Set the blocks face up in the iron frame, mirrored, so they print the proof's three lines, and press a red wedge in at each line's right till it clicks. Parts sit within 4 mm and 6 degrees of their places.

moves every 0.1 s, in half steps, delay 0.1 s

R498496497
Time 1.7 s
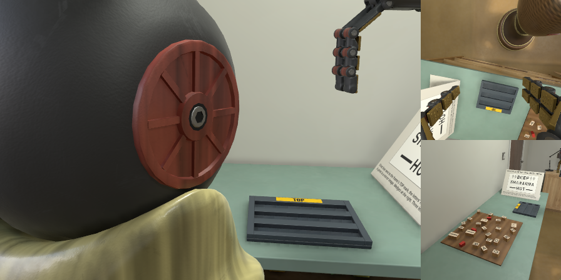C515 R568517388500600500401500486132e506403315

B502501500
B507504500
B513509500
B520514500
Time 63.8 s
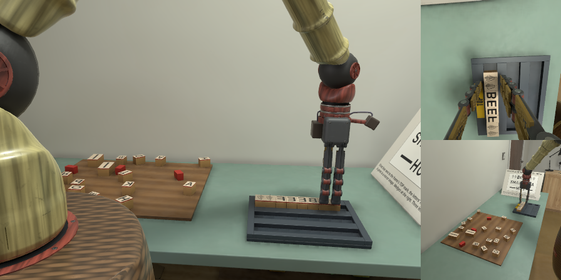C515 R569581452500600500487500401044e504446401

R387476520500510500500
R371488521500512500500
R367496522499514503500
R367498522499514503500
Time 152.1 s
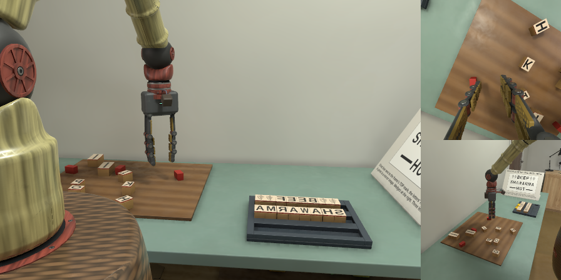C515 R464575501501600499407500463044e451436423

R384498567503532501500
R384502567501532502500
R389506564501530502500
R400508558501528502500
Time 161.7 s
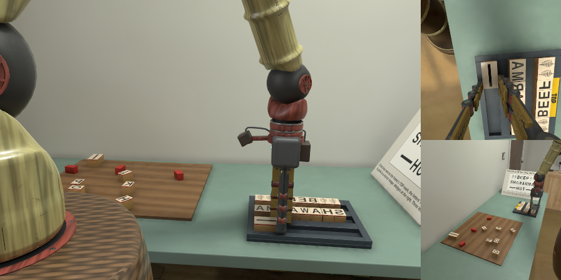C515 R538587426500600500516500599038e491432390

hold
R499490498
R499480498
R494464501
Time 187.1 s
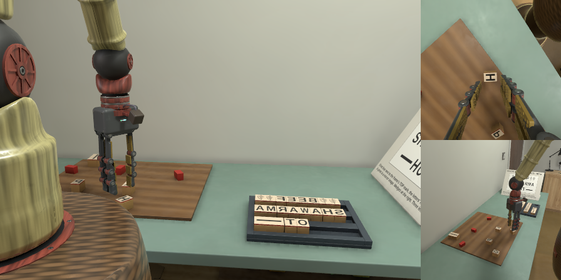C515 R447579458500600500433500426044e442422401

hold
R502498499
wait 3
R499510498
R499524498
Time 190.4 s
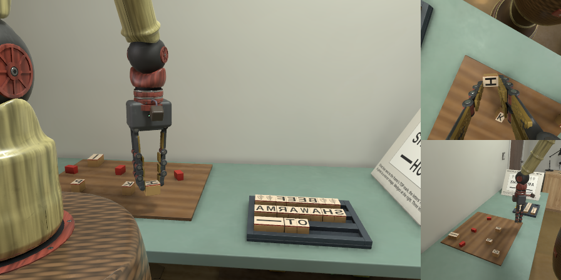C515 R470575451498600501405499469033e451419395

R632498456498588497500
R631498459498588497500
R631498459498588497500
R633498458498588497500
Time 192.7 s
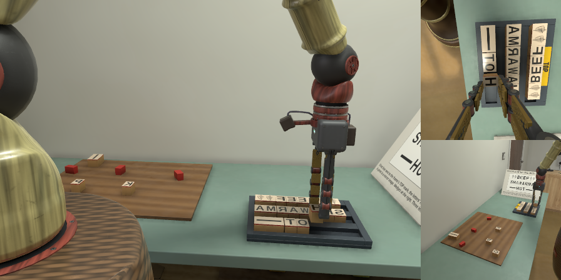C515 R558579424500600500512500599033e497432385

R498506497
R495516496
R495522496
R498522497
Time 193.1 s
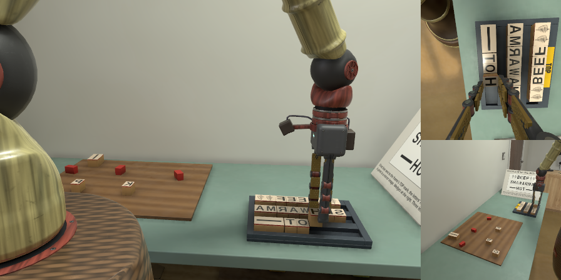C515 R557581423500600500512500599033e498433386

R499520498
R497518499
R496512498
R496506498
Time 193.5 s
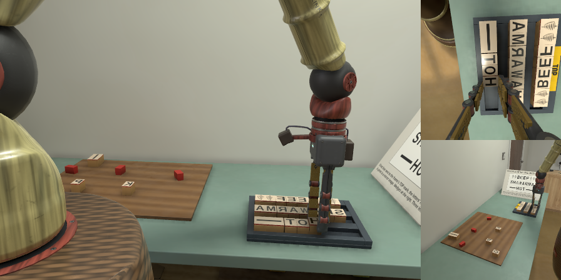C515 R557586424500600500512500599033e500436387

hold
hold
hold
R499498498500500500511
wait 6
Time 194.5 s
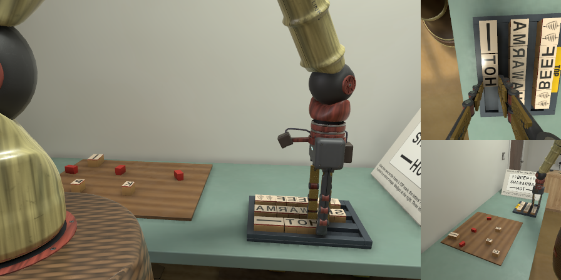C515 R557587423500600500512500599033e501437388

hold
hold
hold
R498490497
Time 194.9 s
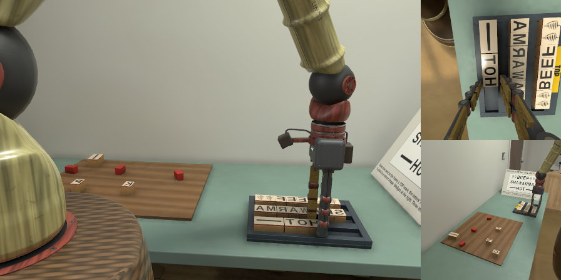C515 R557587423500600500512500599044e501437388

R499478498
R495462503
R484446509500498500500
R463446524500490500500
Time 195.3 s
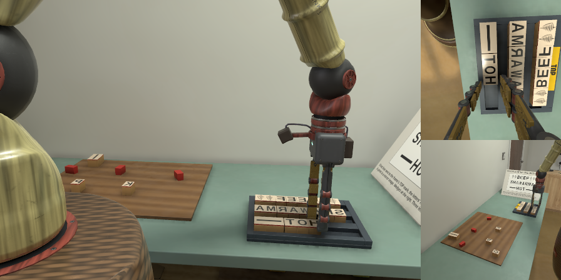C515 R557585424500600500512500599044e499435387

R435460547500480500500
R411478566500472500500
R399490577500468500500
R394496580501466502500
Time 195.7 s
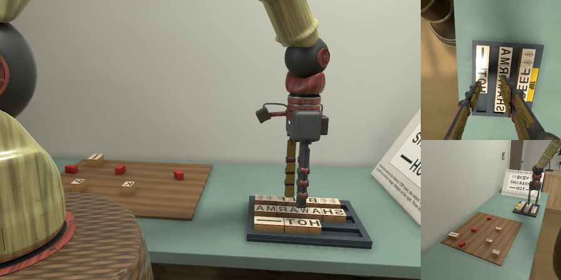C515 R544575433501600500499500600044e489428389

R394498580499466503500
R396496579501466502500
R395496582501466502500
R394496580501468502500
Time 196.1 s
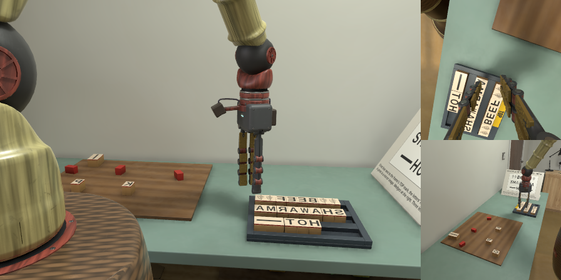C515 R522575451501600499474501597044e478427398

R395496582501468502500
R395496582504466502500
R394498580504466502500
R394498580501466502500
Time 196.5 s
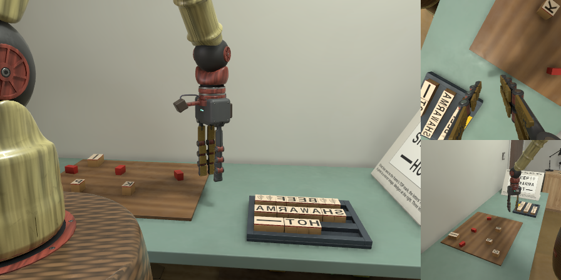C515 R499575469501600499452501587044e467428407

R393498583501466502500
R393498583501466502500
R395498582501466502500
R395496582502466503500
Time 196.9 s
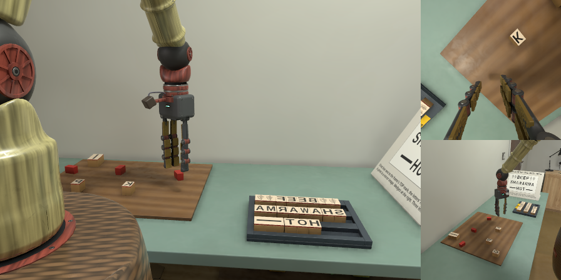C515 R479575485501600499434501575044e456432416

R393498583504466502500
R393496583503466501500
R394498580501466502500
R395498582501466502500
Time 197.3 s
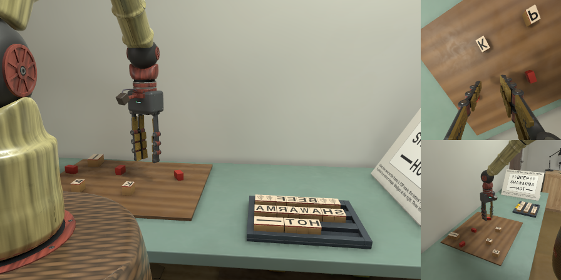C515 R454575505501600499415501553044e445438426

R395498582502468503500
R395498582504468502500
R397502581503466501500
R401506576501468502500
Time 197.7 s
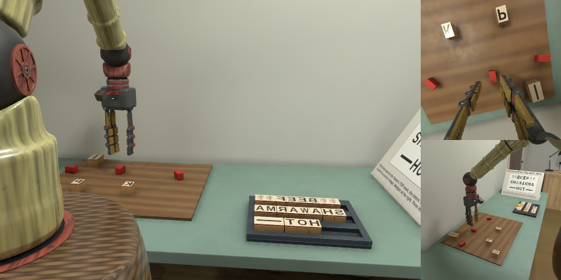C515 R431575523501600500405501531044e434447436

R409510571501472502500
R427510558503476501500
R446508543504482502500
R468504525502488503500
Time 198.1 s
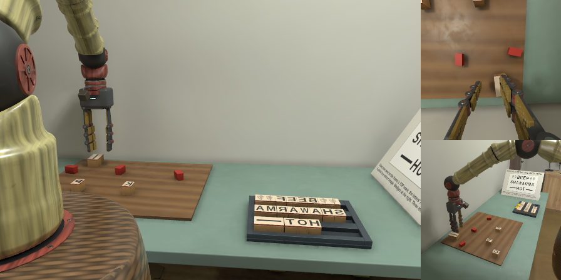C515 R412578538501600499400501510044e424461445

R485502511
R498498504
R500498500503500501500
hold
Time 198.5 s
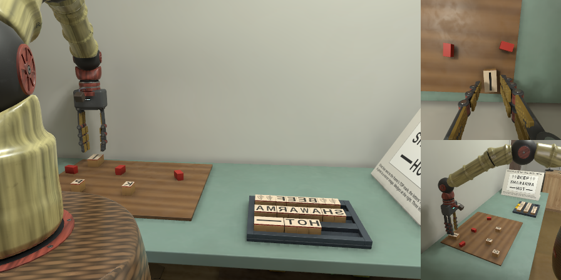C515 R407579542500600499400500504044e421466447

hold
R503496498
hold
hold
R507496496
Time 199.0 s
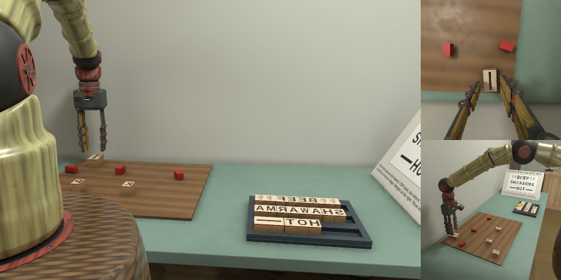C515 R407579543500600500400500504044e421465447

hold
R505496497
hold
hold
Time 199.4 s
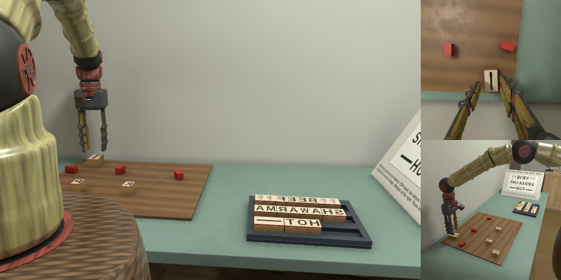C515 R407579542500600500400500504044e422465447

R502508499
R502522499
R501530497
R501528497
R501520497
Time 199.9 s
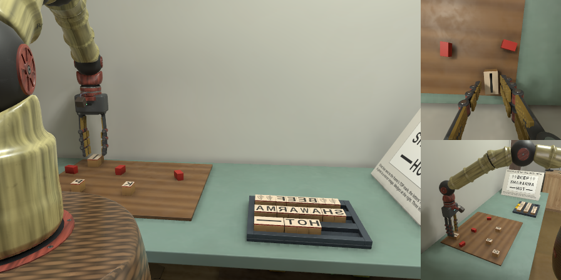C515 R407583543500600500400500504044e421468448

R502510496
R502500499
hold
hold
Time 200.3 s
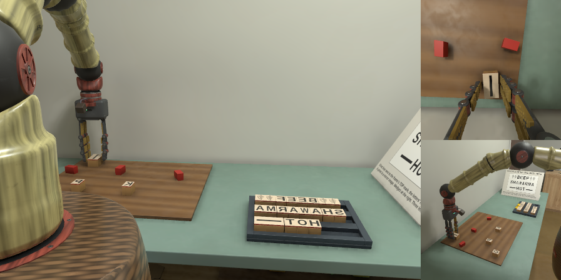C515 R407587542500600500400500504044e421470448

R502496496500500500480
hold
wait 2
R502496499
hold
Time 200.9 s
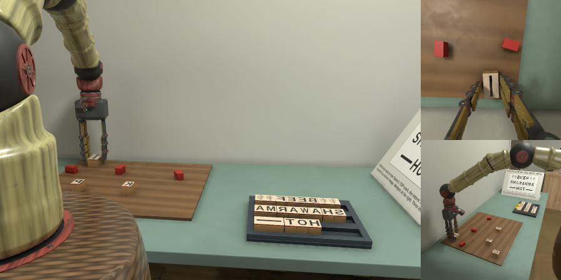C515 R407587542500600500400500504040e421470448

hold
hold
hold
hold
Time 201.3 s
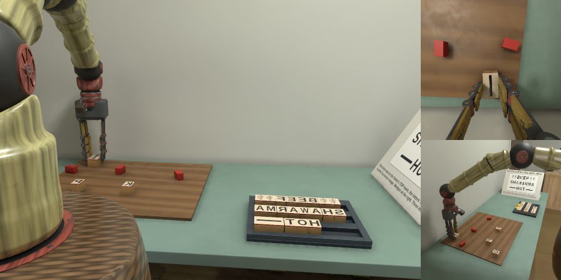C515 R407587543500600500400500504033e421470449

hold
hold
R501496497
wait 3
R502486496
R502472496
R503452498
R508442493500498500500
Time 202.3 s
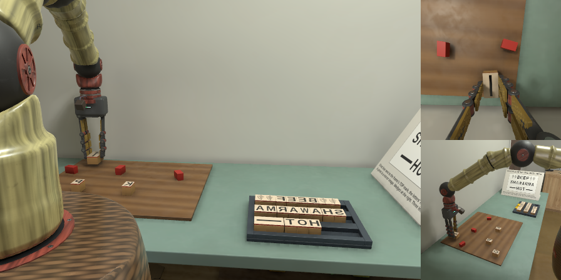C515 R407584542500600500400500504033e421468448

R527450479500492500500
R551468461498486501500
R579484440498480501500
R599490427500474500500
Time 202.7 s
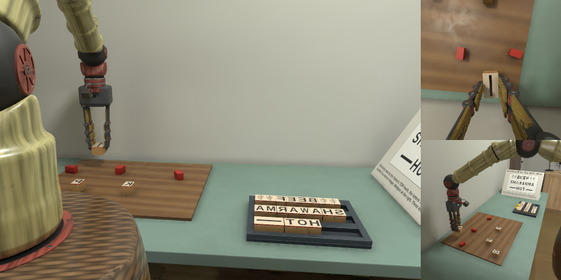C515 R412575538500600501400500499033e424459444

R608494419500472500500
R609494416497472499500
R609496416497472499500
R608498419499472498500
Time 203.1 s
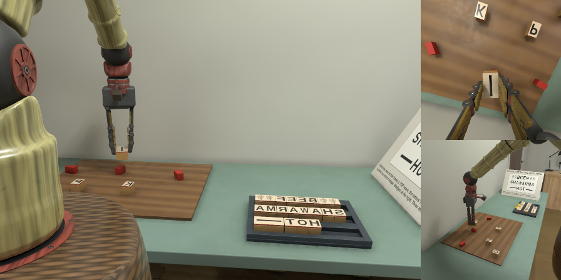C515 R437574520499600501403500476033e436445434

R608498419499472498500
R608496419499470498500
R607496417497470499500
R607496417497472499500
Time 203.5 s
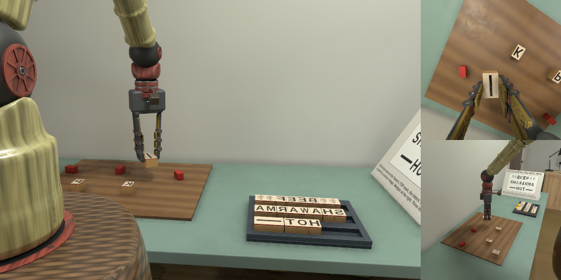C515 R460574502499600501410500456033e447437424

R608498419499472498500
R608496419499470498500
R607496417499470498500
R605496418499472498500
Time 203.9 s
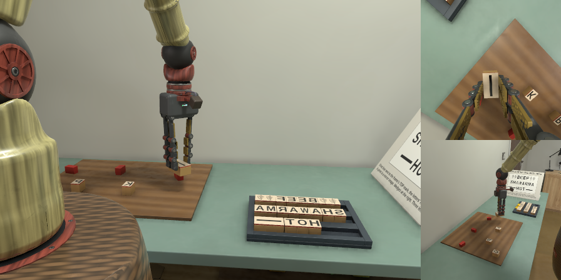C515 R483575485499600501422499437033e458432415

R606496420499472498500
R606496420499472498500
R605498418499472498500
R605496418499472498500
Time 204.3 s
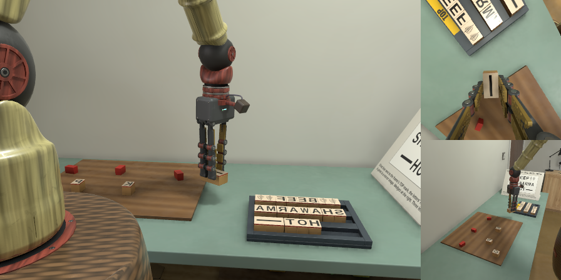C515 R506575467499600501437500423033e470429406

R608496419499472498500
R608496419498470497500
R606498420498470497500
R606498420499472498500
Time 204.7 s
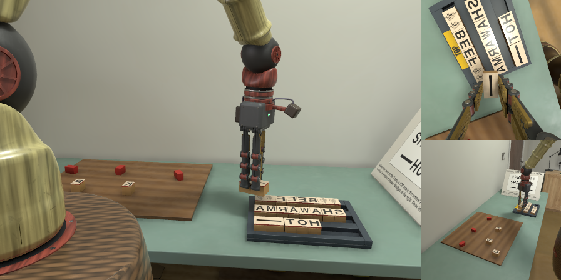C515 R529575450499600500455500411033e481428398

R608500419499472498500
R606502420499472498500
R599506427499474498500
R586508436501476497500
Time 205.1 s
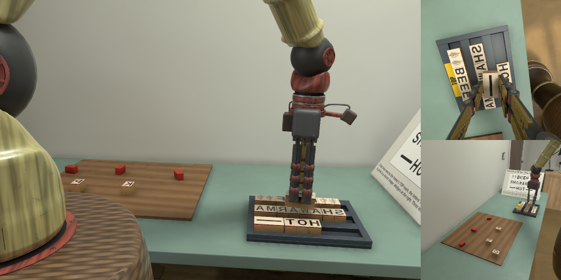C515 R549575435499600500472500404033e492431390

R566508450501482497500
R546506464499488498500
R527504479
R513502490499496498500
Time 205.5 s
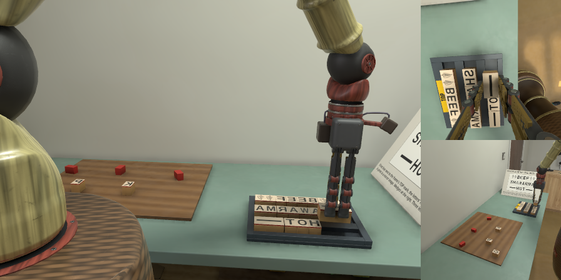C515 R564578423499600500486500401033e501434385

hold
hold
Re508494507
R499496498
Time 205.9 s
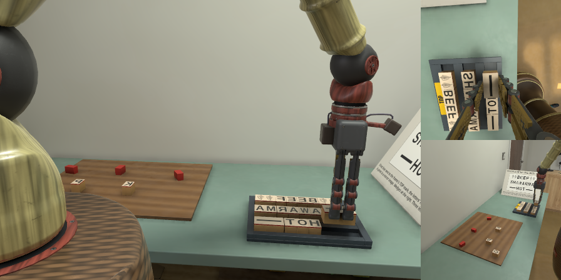C515 R565578422499600500488500401033e502435385

hold
R499498498
R498506497
R498516497
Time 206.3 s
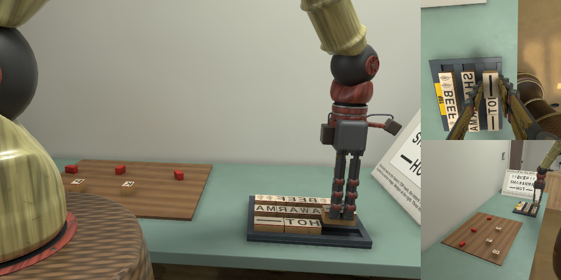C515 R566579422499600500487500401033e502435385

R499522498
R499522498
R497518499
R496514498
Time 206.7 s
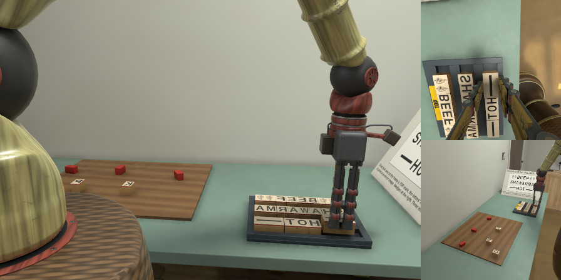C515 R566584422499600500487500401033e504438386

R496510498
R496508498
hold
hold
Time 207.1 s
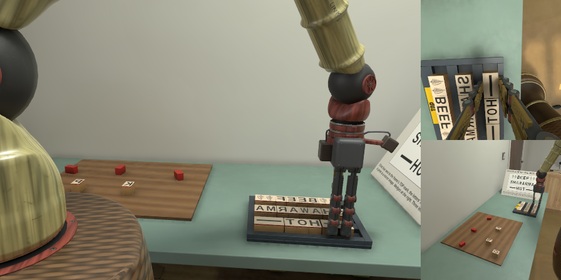C515 R565587422499600500487500401033e505439387

hold
hold
R499498498500500500511
hold
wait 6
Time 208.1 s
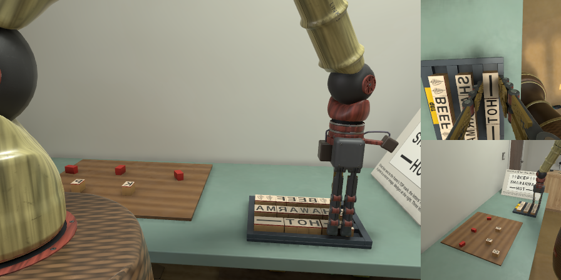C515 R565587422500600500487500401035e505439387

hold
hold
R498490497
R499480498
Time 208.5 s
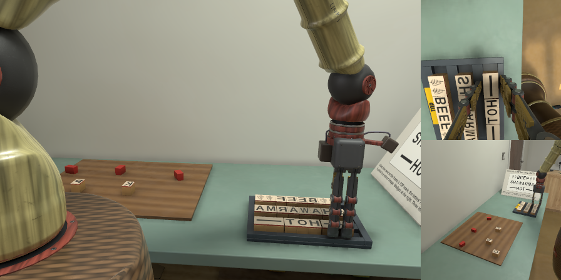C515 R565587422499600500487500401044e505440387

R494464501
R484448509
R464446526
R434458545500502500500
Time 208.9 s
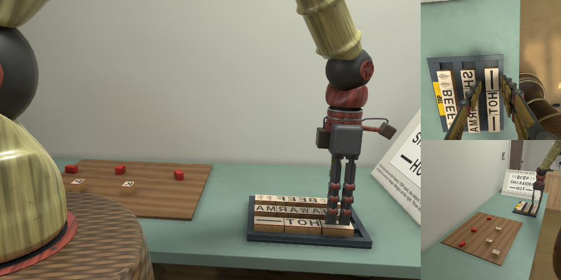C515 R563579424500600500487500401044e502435386

R410476564
R399490573500502500500
R394496576
R392498577501502502500
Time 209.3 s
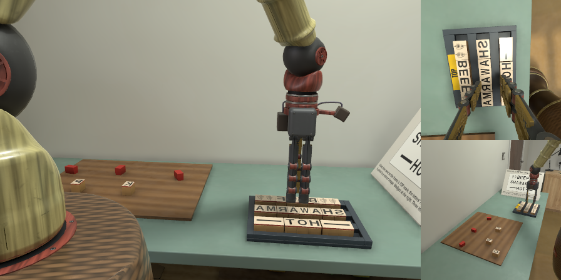C515 R544575438501600500486500401044e491430391

R392498577
R391498575501502502500
R391496575501504502500
R392496577
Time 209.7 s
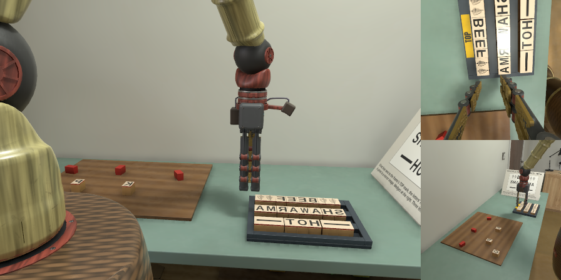C515 R521575455501600499484499401044e479428399

R393496578
R393498578501502502500
R392498577
R392498577501502502500
